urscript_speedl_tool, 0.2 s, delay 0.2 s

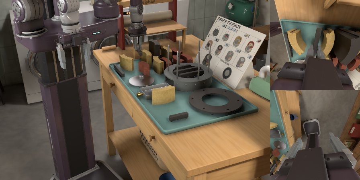R -250 488 1246, 0 100 0, -81 0 -58, 94. L -11 671 1899, 0 100 0, 97 0 26, 15. Base. Camera 792, -2 45 90, 100 4 0

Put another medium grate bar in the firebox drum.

speedl(in_tool([-0.002, -0.001, -0.001, 0.00, 0.00, 0.00]), a=5) # right
rq_move(0) # right
speedl(in_tool([-0.010, 0.011, -0.132, 0.00, 0.00, 0.28]), a=5) # left
rq_move(255) # left
set_base([0.000, 0.000, 0.00])
